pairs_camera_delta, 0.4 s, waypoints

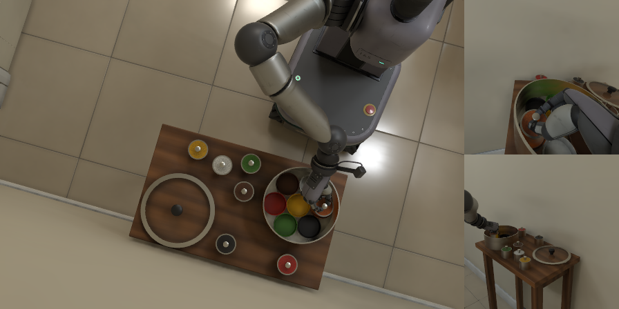R 233 131 1323, 39 55 74, -77 64 -7, 5, tips 13 26 104, 13 49 105, 6 38 52, -8 36 47. Base. Camera 1388, 0 -11 -99

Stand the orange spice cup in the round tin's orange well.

position x=+0 y=+0 z=+1 grip=+8 thumb thumb_x=+1 thumb_y=-5 thumb_z=+0 index index_x=-1 index_y=+6 index_z=+0 middle middle_x=+0 middle_y=+0 middle_z=+0 ring ring_x=+0 ring_y=+0 ring_z=+0
